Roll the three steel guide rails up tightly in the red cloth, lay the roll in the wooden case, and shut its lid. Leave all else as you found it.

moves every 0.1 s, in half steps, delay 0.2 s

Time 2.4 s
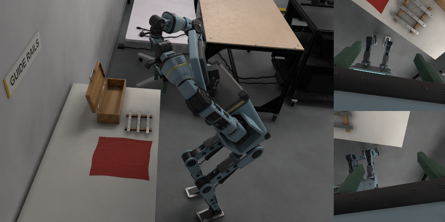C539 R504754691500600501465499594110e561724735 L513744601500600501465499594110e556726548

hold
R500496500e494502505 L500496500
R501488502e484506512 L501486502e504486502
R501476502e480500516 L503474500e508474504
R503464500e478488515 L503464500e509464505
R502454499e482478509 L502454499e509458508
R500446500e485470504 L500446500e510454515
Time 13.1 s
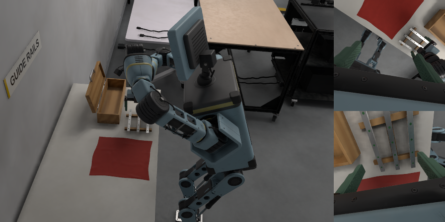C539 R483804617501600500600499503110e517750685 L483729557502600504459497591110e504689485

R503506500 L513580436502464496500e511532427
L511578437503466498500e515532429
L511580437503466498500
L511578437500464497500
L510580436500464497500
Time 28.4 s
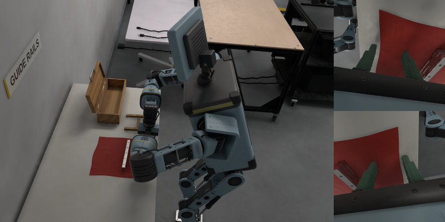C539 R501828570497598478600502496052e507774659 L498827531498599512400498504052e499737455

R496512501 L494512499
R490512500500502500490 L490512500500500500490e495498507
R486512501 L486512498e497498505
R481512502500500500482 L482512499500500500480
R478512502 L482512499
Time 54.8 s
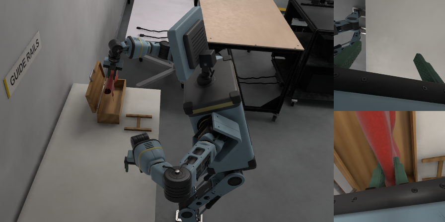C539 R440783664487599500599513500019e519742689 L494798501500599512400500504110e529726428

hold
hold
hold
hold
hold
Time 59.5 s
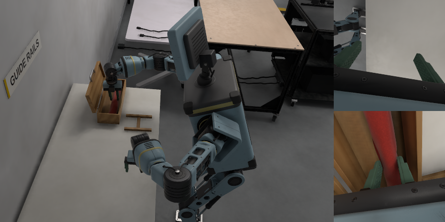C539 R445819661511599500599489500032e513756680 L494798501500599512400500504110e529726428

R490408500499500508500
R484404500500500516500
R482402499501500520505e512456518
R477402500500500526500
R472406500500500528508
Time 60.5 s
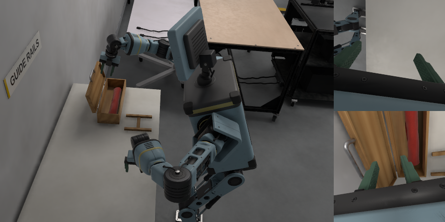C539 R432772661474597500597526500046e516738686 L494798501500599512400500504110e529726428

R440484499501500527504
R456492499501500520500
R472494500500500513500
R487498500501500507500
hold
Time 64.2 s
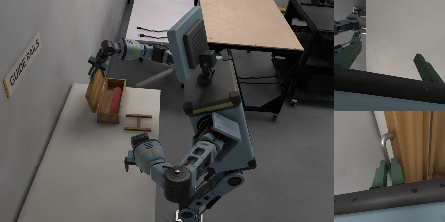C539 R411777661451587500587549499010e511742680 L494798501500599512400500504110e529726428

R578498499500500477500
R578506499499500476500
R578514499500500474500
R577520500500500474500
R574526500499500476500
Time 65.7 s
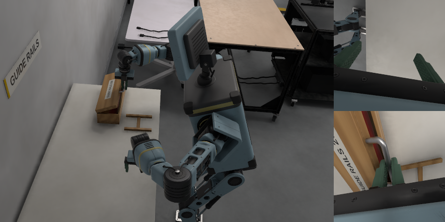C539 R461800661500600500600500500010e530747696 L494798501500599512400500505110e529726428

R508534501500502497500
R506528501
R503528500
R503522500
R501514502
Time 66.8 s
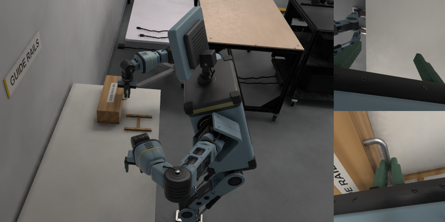C539 R465814661500600500600500500010e532752697 L494798500500599512400500504110e529726428

R500498500
hold
R500496500
R500490500
R500478500
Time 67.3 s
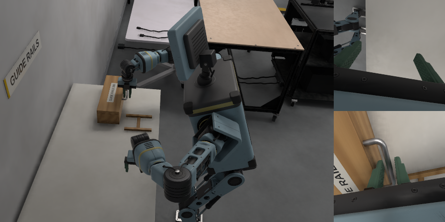C539 R465813661500600500600500499023e533752697 L494798501500599512400500505110e529726428

R500462500
R500448500
R500444500
R500448500500500500509e497476502
R500456500
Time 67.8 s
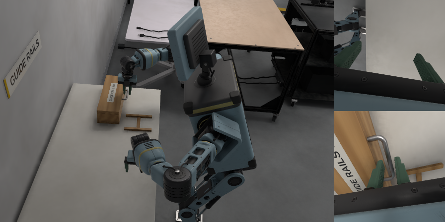C539 R465806661500600500600500499023e533749697 L494798501500599512400500504110e529726428

R500462500500500500526
R499464498
R500466500500500500523
R500466500
R500468500500500497523
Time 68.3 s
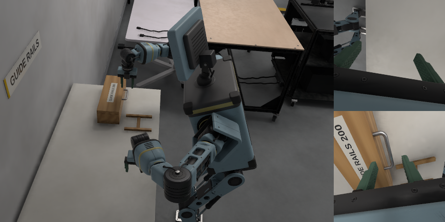C539 R465794661500600500600500499051e532745698 L494798501500599512400500505110e529726428

R499468498
R500470500500500500528
R500478500
R500486500
R500494500
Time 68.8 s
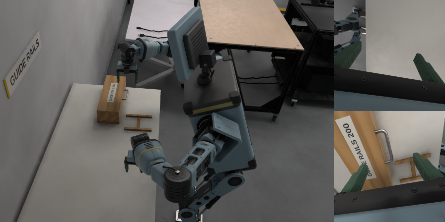C539 R465785661501600500600499499101e531742697 L494798501500599512400500504110e529726428

hold
hold
hold
hold
hold
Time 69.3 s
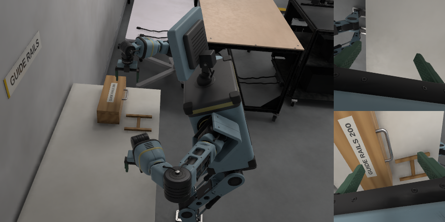C539 R465783661500600500600500499110e531741697 L494798501500599512400500505110e529726428

hold
hold
hold
hold
hold
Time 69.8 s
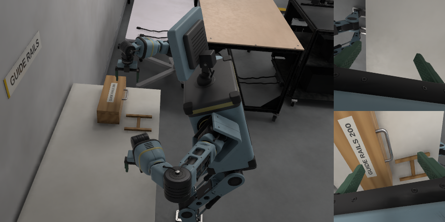C539 R465783661500600500600500499110e531741697 L494798501500599512400500505110e529726428

done
